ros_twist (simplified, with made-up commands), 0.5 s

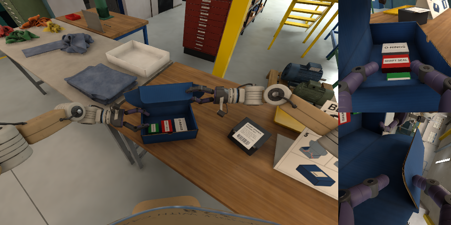R 499 -139 177, 31 93 -19, -23 27 94, 31, tips 0 -16 141, 0 32 145. L 467 55 80, -1 -97 -24, -100 1 0, 44, tips 0 30 146, 0 -31 147. Base. Head -6 50. Camera 94 -9 566, 64 -7 -77, -11 -99 0

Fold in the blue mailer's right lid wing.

right_twist: {linear: {x: 0.001, y: -0.001, z: 0.000}, angular: {x: 0.01, y: 0.03, z: 0.00}}
right_gripper: {position: 0.057}
right_thumb: {thumb_x: 0.000, thumb_y: -0.063, thumb_z: 0.020}
right_index: {index_x: 0.000, index_y: 0.078, index_z: 0.028}
left_twist: {linear: {x: 0.001, y: 0.000, z: -0.001}, angular: {x: 0.00, y: 0.00, z: 0.00}}
left_gripper: {position: 0.043}
left_thumb: {thumb_x: 0.000, thumb_y: 0.002, thumb_z: -0.001}
left_index: {index_x: 0.000, index_y: 0.002, index_z: -0.003}
cmd_vel: {linear: {x: 0.000, y: 0.000}, angular: {z: 0.000}}
head: {pan: 0.00, tilt: 0.00}
